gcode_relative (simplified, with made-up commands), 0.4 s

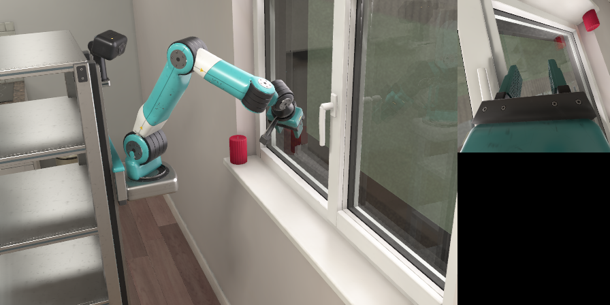R 640 -296 361, 43 50 -76, -64 76 14, 49. Camera -60 -1730 951, 30 87 -38, 94 -34 -4

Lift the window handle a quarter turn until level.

G91 G1 X44.3 Y-62.4 Z0.1 A-1.4 B-8.4 C2.0 S44.3
